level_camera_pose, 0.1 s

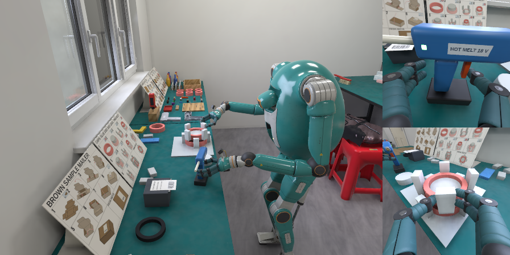R 63 655 1595, -69 34 -64, -69 -4 72, 31, tips 0 -25 145, 12 23 146, -12 23 146. L 25 676 1092, -94 27 20, 21 0 98, 77, tips 0 47 146, 12 -47 146, -12 -47 147. Base. Camera 761, -2 39 92, 100 4 0
R516664649431534436431496572031t500500500i500500500m500500500 L506669523406527520521500598077t500500500i500500500m500500500 B500500500

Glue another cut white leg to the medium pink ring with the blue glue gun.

R516666649431535437431496573016t500515495i500489497m500489497 L506669523406527520520500598074t500497500
